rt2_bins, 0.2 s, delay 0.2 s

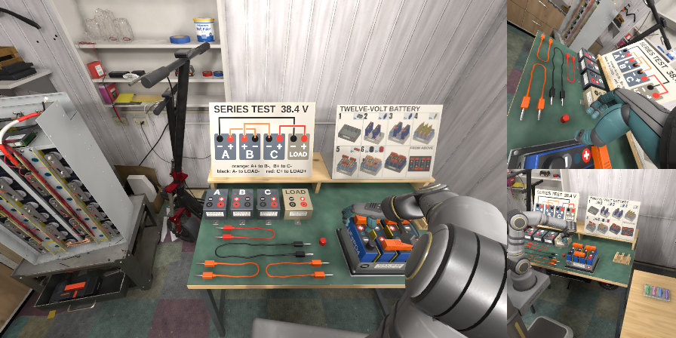R 408 -87 165, 1 2 -100, 55 83 2, 34, tips 15 16 105, 17 62 105, 4 63 106. Base. Camera 23 169 689, 76 9 -65, 12 -99 0

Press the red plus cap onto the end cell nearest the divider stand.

0 132 135 95 126 129 114 104 128 128 128 128 128 128 128 128 128 128 128 128
